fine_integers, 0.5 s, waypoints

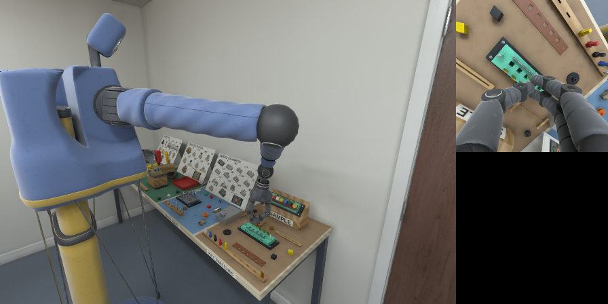R 568 -476 99, -11 8 -99, -64 75 13, 0, tips 0 -6 175, 15 7 177, -15 4 176. Base. Camera -179 -1102 720, 64 72 -26, 75 -67 -1
56792,-47566,9901,10654,-28729,-1778,0,0,-590,17457,1517,687,17719,-1517,364,17571,0,0,0

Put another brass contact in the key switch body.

60016,-44706,7785,10613,-28650,-1320,0,0,978,16546,1517,-904,16926,-1517,-702,17056,-4,-7,-6
